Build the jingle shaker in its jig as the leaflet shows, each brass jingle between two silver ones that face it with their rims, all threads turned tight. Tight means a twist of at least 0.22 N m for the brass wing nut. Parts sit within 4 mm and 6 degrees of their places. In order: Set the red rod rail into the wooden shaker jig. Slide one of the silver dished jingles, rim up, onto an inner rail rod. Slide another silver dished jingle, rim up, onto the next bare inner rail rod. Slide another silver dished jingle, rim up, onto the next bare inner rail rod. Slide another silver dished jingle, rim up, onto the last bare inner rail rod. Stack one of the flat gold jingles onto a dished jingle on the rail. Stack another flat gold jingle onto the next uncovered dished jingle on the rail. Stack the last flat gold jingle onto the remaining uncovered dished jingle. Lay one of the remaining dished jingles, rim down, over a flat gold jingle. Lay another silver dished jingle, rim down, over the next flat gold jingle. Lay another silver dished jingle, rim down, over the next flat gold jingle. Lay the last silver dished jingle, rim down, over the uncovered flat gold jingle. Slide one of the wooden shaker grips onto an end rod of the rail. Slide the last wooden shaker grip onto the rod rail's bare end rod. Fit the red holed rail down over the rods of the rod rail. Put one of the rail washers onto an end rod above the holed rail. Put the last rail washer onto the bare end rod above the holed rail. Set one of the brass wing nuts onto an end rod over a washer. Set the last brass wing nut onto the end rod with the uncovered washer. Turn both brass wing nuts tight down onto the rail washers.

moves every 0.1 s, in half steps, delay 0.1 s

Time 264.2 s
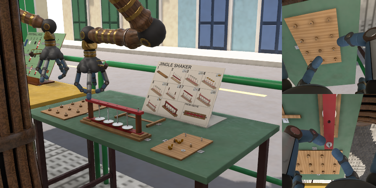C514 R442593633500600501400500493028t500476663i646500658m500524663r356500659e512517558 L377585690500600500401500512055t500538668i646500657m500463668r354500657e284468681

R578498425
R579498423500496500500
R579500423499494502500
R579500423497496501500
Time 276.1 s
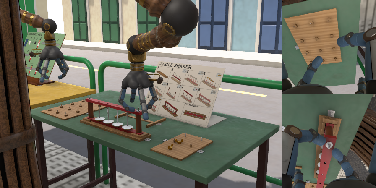C514 R497601583500600500403500477028t500476663i642500661m500524663r360500663e530503488 L377585690500600500401500512055t500538668i646500657m500463668r354500657e284468680

R507464495500506500500i505500496r497500498
R512470491500514500500
R520484486500522500500i502500498r495500496
R529496482500530500500r494500495
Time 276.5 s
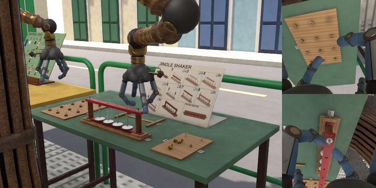C514 R498594582500600500402500482028t500476663i645500658m500524663r360500663e531501485 L377585690500600500401500512055t500538668i646500657m500463668r354500657e284468681

R545508473500550500500
R565520463500568500500e448530442
R576536456500580500500e434540442
R579550455500584500500e432546454
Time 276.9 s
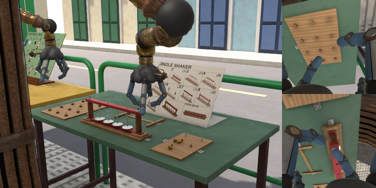C514 R509596577500600500402500519028t500476663i646500658m500524663r356500659e524505476 L377585690500600500401500512055t500538668i646500657m500463668r354500657e284468680

R578558457500584500500e431548468
R578562457501582498500e433548480
R576562456499580497500e436548491
R570558457499578497500e459532500
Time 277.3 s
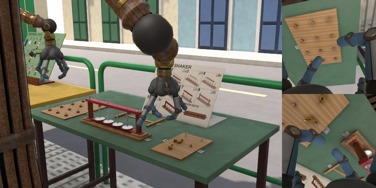C514 R526608568499600500433499574028t500476663i646500658m500524663r356500659e509515467 L377584689500600500401500512055t500538668i646500657m500463668r354500657e284468681

R558546466499564497500e489510503
R543532476499544497500e495506504
R523516488501522498500
hold
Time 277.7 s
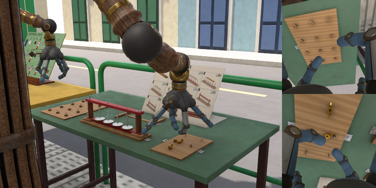C514 R539618561499600500475500597028t500476663i646500658m500524663r356500659e503519467 L377585690500600500401500512055t500538668i646500657m500463668r354500657e284468681

hold
hold
hold
hold
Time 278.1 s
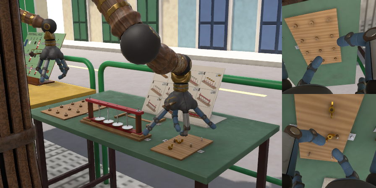C514 R540619560500600500478500597028t500476663i646500658m500524663r356500659e502520467 L377585690500600500401500512055t500538668i646500657m500463668r354500657e284468681

R495514497500514500500t500502499m500498499
R493528496500528500500t500505497i497500503m500493496r501500500e492512509
R493538496500522500500t500502499i500500499m500498499r499500499e510500510
R497540498t500504498i497500503m500494497r501500500e512498511
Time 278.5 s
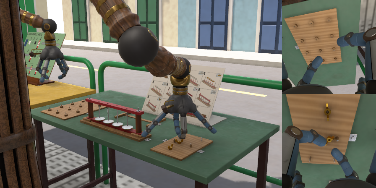C514 R539623560500600500490500600021t500479661i645500659m500520661r358500661e501521468 L377585690500600500401500512055t500538668i646500657m500463668r354500657e284468681

R500534500t500499501i502500498m500502502r497500497
R499522497r495500496
R498510499t500498502i503500497r492500493
Rr495500496
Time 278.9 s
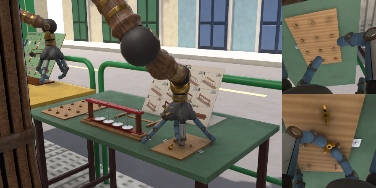C514 R539630560500600500491500600022t500479662i645500658m500521662r358500662e502522470 L378585690500600500401500512055t500538668i646500657m500463668r354500657e284468681

Rr497500497
R499500497
Rt500503500m500498500
Rt500505500m500495500
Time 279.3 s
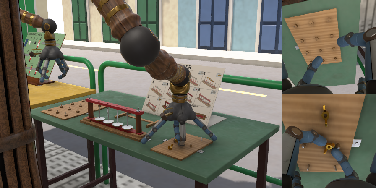C514 R539630560500600500491500600023t500479663i646500658m500521662r354500658e502522470 L377585690500600500401500512055t500538668i646500657m500463668r354500657e284468681

hold
Rt500505500m500495500
Rt500505500m500495500
Rt500505500m500495500
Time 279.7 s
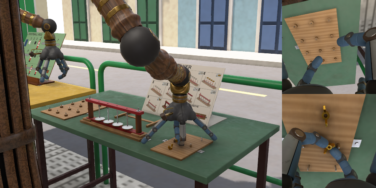C514 R539630560500600500491500600012t500485663i646500658m500516663r354500657e502522470 L377585690500600500401500512055t500538668i646500657m500463668r354500657e284468681

Rt500500499i499500501m500498498r501500501
Rt500502497i493500506m500496496r507500506
hold
Rt500504498i492500506m500494497r508500506
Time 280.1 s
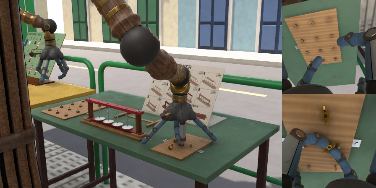C514 R539630560500600500491500600010t500486662i642500661m500515662r358500661e502522470 L377585690500600500401500512055t500538668i646500657m500463668r354500657e284468681

Ri492500506r508500506
Ri492500506r508500506
Ri492500505r508500506
R498498499i492500505r508500505
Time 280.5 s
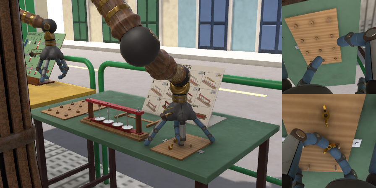C514 R539630560500600500491500600009t500486663i633500668m500515663r363500665e502522470 L377585690500600500401500512055t500538668i646500657m500463668r354500657e284468681

R498492499i493500504r508500505
R499484497i493500504r508500505
R498472499r508500505
R490460506500496500500i496500502r508500505
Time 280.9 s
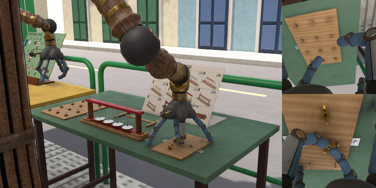C514 R539627560500600500491500600009t500486663i624500673m500515663r371500670e502521469 L377585690500600500401500512055t500538668i646500657m500463668r354500657e284468681

R467448522500482500500
R445442540500470500500
R428446553499462502500
R422450559499458502500
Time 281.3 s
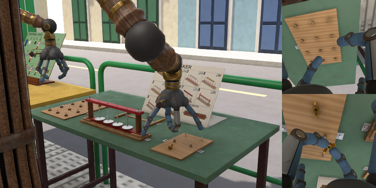C514 R530616567501600500476500597009t500486663i621500674m499515663r378500674e505518468 L377585689500600500401500512055t500538668i646500657m500463668r354500657e284468681

R420452560500456500500
R420454560500456500500
R420454560501456503500e533500556
R420452560501456503500e530502561
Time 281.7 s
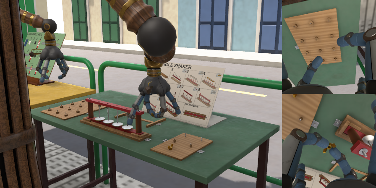C514 R513606580501600500445501583009t500486663i621500674m499515663r378500675e513516476 L377585690500600500401500512055t500538668i646500657m500463668r354500657e284468681

R420452560500456500500e532502569
R420456560500456500500
R417462561499456502500
R416468563501456503500
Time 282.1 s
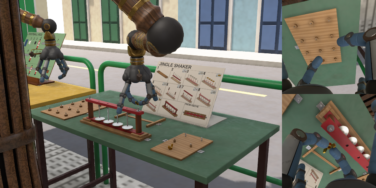C514 R495596593501600500420501560009t500486663i621500674m499515663r378500675e520516491 L377585690500600500401500512055t500538668i646500657m500463668r354500657e284468681

R413476563502454501500
R412482565502454501500e503510603
R410490564500454500500e494512607
R412496565500452500500
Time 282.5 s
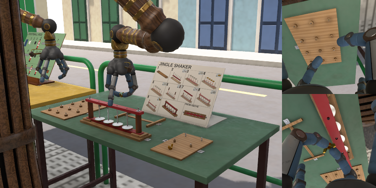C514 R476591608500600500404500529009t500486663i621500674m499515663r378500675e523517512 L377585690500600500401500512055t500538668i646500657m500463668r354500657e284468681

R412500565502452501500
R412500565503452502500
R413498563502452501500
R415498564502454501500
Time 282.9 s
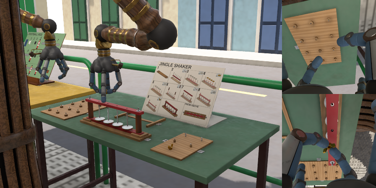C514 R456591623500600499400500492009t500486663i621500674m499515663r378500675e520518537 L377585690500600500401500512055t500538668i646500657m500463668r354500657e284468681

R416498563502456501500
R423500558503458502500
R444510542503468502500m502495497r501500500
R470518524503482502500
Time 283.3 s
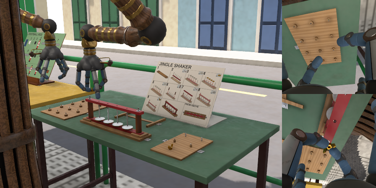C514 R438591636500600499408500460009t500486663i621500674m499515663r378500675e512516561 L377585690500600500401500512055t500538668i646500657m500463668r354500657e284468681

R491514508
hold
hold
hold
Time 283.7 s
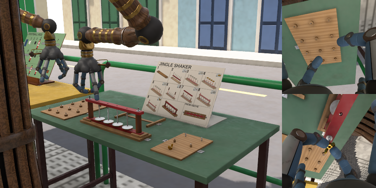C514 R435594638500600500410500456009t500486663i621500674m501515663r379500675e510515565 L377585690500600500401500512055t500538668i646500657m500463668r354500657e284468681

Rm499495496
hold
hold
R502498497
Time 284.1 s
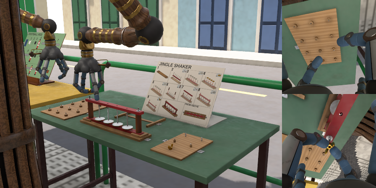C514 R435594638500600500410500456009t500486663i621500674m501515663r379500675e510516565 L377585690500600500401500512055t500538668i646500657m500463668r354500657e284468681

hold
hold
hold
R499508497
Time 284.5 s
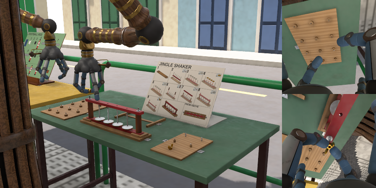C514 R436594638500600500410500456009t500486663i621500674m501515662r379500675e510515565 L377585690500600500401500512055t500538668i646500657m500463668r354500657e284468681

R499516497m498495497
R499516497
R499512497
R499510497
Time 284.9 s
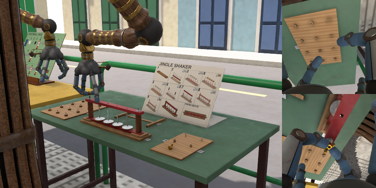C514 R435597638500600500410500456009t500486663i621500674m500515662r379500675e509516564 L377585690500600500401500512055t500538668i646500657m500463668r354500657e284468681

R500508496
hold
hold
hold
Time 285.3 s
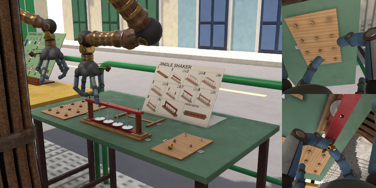C514 R435598638500600500410500456009t500487662i621500674m498515662r379500675e509517564 L377585690500600500401500512055t500538668i646500657m500463668r354500657e284468681

R500494496m502495497
R500486496
R501478498
R501474498
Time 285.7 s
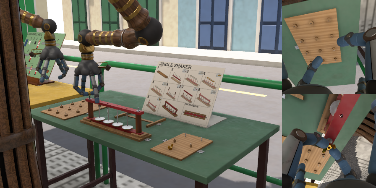C514 R435597638500600500410500456009t500486663i621500674m499515662r379500675e509516564 L377585690500600500401500512055t500538668i646500657m500463668r354500657e284468681

R499482497
hold
hold
hold
R500508496506500494500
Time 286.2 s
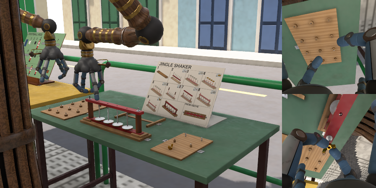C514 R435594638500600500410500456009t500486663i621500674m499515662r379500675e510516565 L377585690500600500401500512055t500538668i646500657m500463668r354500657e284468681

R500514496510500490500
R500512496509500492500
R500510496
R499510497
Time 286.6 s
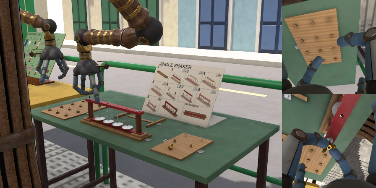C514 R436596638505600505410506456009t500486663i621500674m499515662r379500675e509516564 L377585690500600500401500512055t500538668i646500657m500463668r354500657e284468681

R501508498
R499508497
R499506497
R499504497
